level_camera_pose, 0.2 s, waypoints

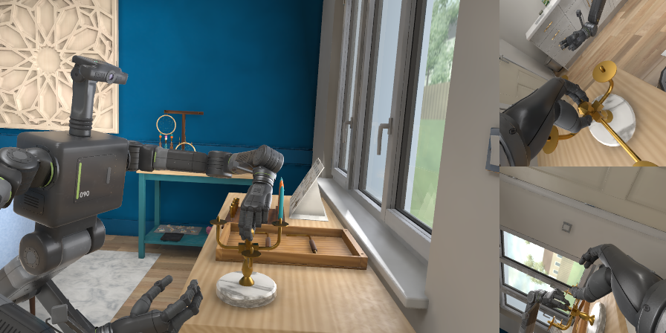R -119 331 661, 44 -42 80, 86 -5 -50, 50, tips 15 14 125, 24 79 125, 6 79 125, -10 40 66, -21 39 59. L 14 324 969, 0 100 1, 30 -1 95, 26, tips 14 -25 124, 24 -66 126, 6 -66 126, -10 -43 56, -22 -41 51. Base. Camera 499, 1 14 99, 100 -5 0
R470583415544458580586495450050t500500500i500500500m500500500r500500500l500500500 L504581492500600501530499595026t500500500i500500500m500500500r500500500l500500500 B500500500

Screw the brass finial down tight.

Rr500501500 L504581492500600501487499599032t501504500i500498500m500497500
